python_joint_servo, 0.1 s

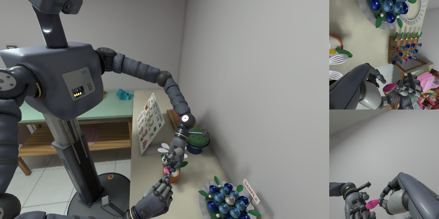R joints 46 38 -87 66 47 66 64, 571 -106 309, 17 98 0, 63 -11 77, 0, tips 16 40 123, 16 54 125, 7 44 66, -10 42 59, -22 41 54. L joints 73 25 -95 71 132 -47 86, 554 -61 302, -29 -96 -3, -23 4 97, 18, tips 15 -24 125, 15 -70 126, 7 -44 75, -10 -40 66, -22 -39 59. Torso joints 875. Base. Camera 664 -408 802, -30 79 -53, 92 38 5
right.servo_j([0.806, 0.665, -1.521, 1.145, 0.814, 1.144, 1.115])
right.gripper.move(0.000)
right.move_thumb(0.016, 0.040, 0.123)
right.move_index(0.016, 0.054, 0.125)
right.move_middle(0.007, 0.044, 0.066)
right.move_ring(-0.010, 0.042, 0.059)
right.move_little(-0.022, 0.041, 0.054)
left.servo_j([1.266, 0.428, -1.663, 1.242, 2.307, -0.815, 1.506])
left.gripper.move(0.018)
left.move_thumb(0.015, -0.024, 0.125)
left.move_index(0.015, -0.070, 0.126)
left.move_middle(0.007, -0.044, 0.075)
left.move_ring(-0.010, -0.040, 0.066)
left.move_little(-0.022, -0.039, 0.059)
torso.move(0.875)
base.move(0.000, 0.000, 0.000)

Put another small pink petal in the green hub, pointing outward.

right.move_thumb(0.016, 0.042, 0.122)
right.move_index(0.017, 0.052, 0.124)
right.move_ring(-0.011, 0.042, 0.058)
right.move_little(-0.021, 0.040, 0.054)
left.servo_j([1.266, 0.427, -1.663, 1.241, 2.307, -0.815, 1.506])
left.gripper.move(0.010)
left.move_thumb(0.015, -0.030, 0.125)
left.move_index(0.015, -0.065, 0.126)
left.move_little(-0.021, -0.039, 0.059)
